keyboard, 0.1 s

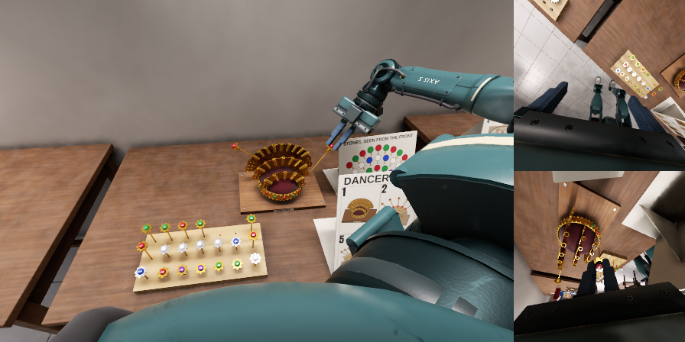R 223 394 494, -48 85 -21, 64 17 -75, 14. L -409 153 143, 0 100 0, 81 0 58, 110. Base. Head -36 46. Camera 638, 0 72 70, 100 0 0

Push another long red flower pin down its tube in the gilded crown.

R> d8 r4 w7 k1 e3 j2 x14
